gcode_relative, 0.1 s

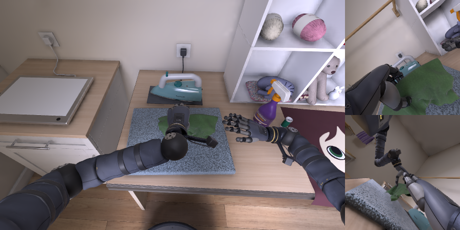R 480 -231 813, 15 82 -56, -3 57 82, 30, tips 55 104 74, 27 143 97, 4 154 102, -18 145 98, -40 122 85. L 525 -46 871, 48 -9 -87, -87 7 -48, 46, tips 16 -15 124, 21 -76 125, 4 -76 125, -12 -75 121, -28 -90 109. Base. Head 0 50. Camera 127 0 1378, 64 0 -77, 0 -100 0

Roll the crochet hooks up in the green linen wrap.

T1 G91 G1 X0.0 Y0.0 Z0.0 A0.0 B0.0 C0.0 S30.1
T2 G91 G1 X-4.7 Y0.1 Z-1.0 A0.1 B-0.6 C0.3 S31.6
